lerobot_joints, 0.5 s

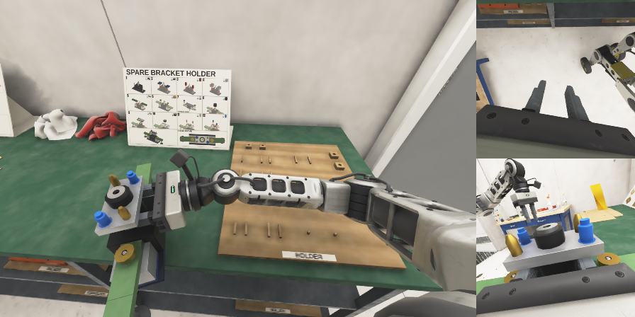R joints 47 30 -71 107 -55 18 -71, 386 116 960, 8 100 0, 100 -8 -1, 54. L joints 131 100 -114 120 -87 108 -16, 292 435 978, -1 0 -100, -62 -79 1, 36. Torso joints 373. Base. Head -20 40. Camera 122 -28 1255, 72 -26 -65, -34 -94 0
{"right_j1.pos": 46.6, "right_j2.pos": 29.9, "right_j3.pos": -70.6, "right_j4.pos": 107.0, "right_j5.pos": -54.8, "right_j6.pos": 17.7, "right_j7.pos": -70.5, "right_grip.pos": 49, "left_j1.pos": 131.2, "left_j2.pos": 99.9, "left_j3.pos": -113.8, "left_j4.pos": 119.9, "left_j5.pos": -87.1, "left_j6.pos": 108.3, "left_j7.pos": -16.1, "left_grip.pos": 33, "t1.pos": 372.5, "forward.pos": 0.0, "left.pos": 0.0, "turn_left.pos": 0.0, "pan.pos": -20.0, "tilt.pos": 40.2}

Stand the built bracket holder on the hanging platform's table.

{"right_j1.pos": 50.4, "right_j2.pos": 10.6, "right_j3.pos": -72.1, "right_j4.pos": 91.7, "right_j5.pos": -53.1, "right_j6.pos": 30.5, "right_j7.pos": -73.6, "right_grip.pos": 39, "left_j1.pos": 131.2, "left_j2.pos": 100.2, "left_j3.pos": -113.7, "left_j4.pos": 120.4, "left_j5.pos": -87.1, "left_j6.pos": 108.4, "left_j7.pos": -16.0, "left_grip.pos": 33, "t1.pos": 373.3, "forward.pos": 0.0, "left.pos": 0.0, "turn_left.pos": 0.0, "pan.pos": -20.0, "tilt.pos": 40.2}
